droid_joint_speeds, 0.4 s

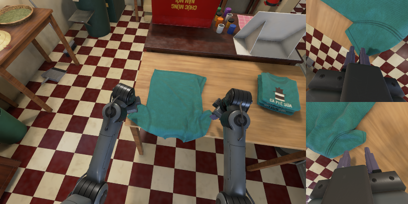R joints 26 1 -1 89 6 -103 -61, 603 -252 863, 23 1 -97, 80 -57 18, 39. L joints 22 -4 -6 93 -11 -99 -54, 587 157 851, 27 -3 -96, -91 -33 -25, 15. Torso joints 387. Base. Head 8 58. Camera 228 10 1506, 53 7 -85, 14 -99 0

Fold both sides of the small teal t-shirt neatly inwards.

[-0.07, 0.03, -0.10, 0.07, 0.29, 0.04, 0.50, 0.58, -0.04, 0.00, 0.05, 0.05, 0.14, -0.04, 0.19, 0.80, 0.000, 0.000, 0.000, 0.000, 0.00, 0.00]
